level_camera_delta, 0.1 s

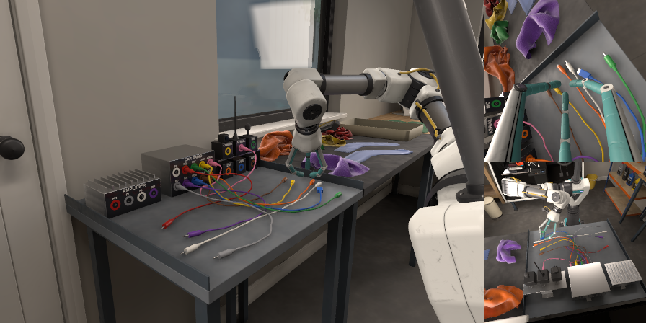R 197 294 967, 15 78 61, -20 63 -75, 21, tips 0 -17 199, 15 8 200, -15 9 200. Base. Camera 357, 0 26 97, 100 0 0

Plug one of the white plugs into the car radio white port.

R529514505493512501499t500500500i500500500m500500500 B500500500
